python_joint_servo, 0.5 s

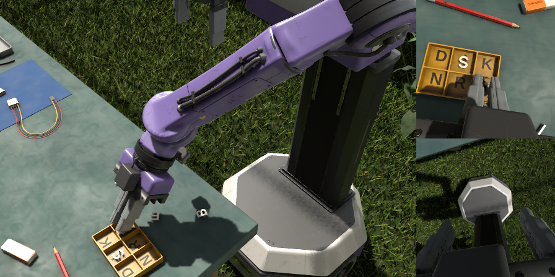R joints 137 32 70 119 100 94 -132, 354 -57 236, 0 0 -100, 0 -100 0, 94. L joints 117 9 34 86 72 38 -104, 652 93 35, 57 -1 -82, -2 -100 0, 11. Torso joints 692. Camera 822 540 698, -45 -54 -71, -77 64 0
right.servo_j([2.391, 0.553, 1.224, 2.085, 1.741, 1.646, -2.296])
right.gripper.move(0.094)
left.servo_j([2.036, 0.149, 0.601, 1.502, 1.257, 0.662, -1.823])
left.gripper.move(0.011)
torso.move(0.692)

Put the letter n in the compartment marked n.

left.servo_j([2.018, 0.143, 0.595, 1.491, 1.238, 0.653, -1.801])
